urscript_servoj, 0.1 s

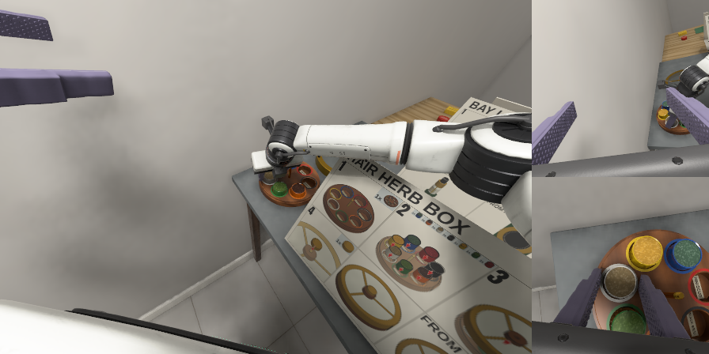R joints 90 1 -109 73 -108 56 58, 581 79 48, 42 18 -89, 40 -91 1, 54. L joints 25 60 49 143 -84 94 10, 360 294 449, 88 -38 -29, -45 -85 -25, 128. Torso joints 399. Base. Camera 148 14 517, 66 12 -74, 18 -98 0
servoj([1.5751, 0.0262, -1.8975, 1.2770, -1.8848, 0.9724, 1.0038]) # right
rq_move(148) # right
servoj([0.4450, 1.0479, 0.8561, 2.5044, -1.4632, 1.6370, 0.1771]) # left
rq_move(0) # left
set_torso([0.399])
set_base([0.000, 0.000, 0.0000])

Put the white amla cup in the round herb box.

servoj([1.5769, 0.0266, -1.8961, 1.2783, -1.8830, 0.9745, 1.0031]) # right
rq_move(150) # right
set_base([0.000, 0.000, -0.0003])
